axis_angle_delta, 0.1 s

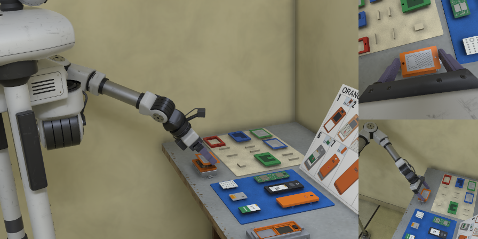R 737 67 57, 59 -18 -79, -31 -95 -1, 95. Base. Camera -154 -1206 703, 50 81 -32, 83 -55 -7

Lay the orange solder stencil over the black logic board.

position: -0.2 0.3 -0.1; gripper: 8.8
base: 0.0 0.0 0.0
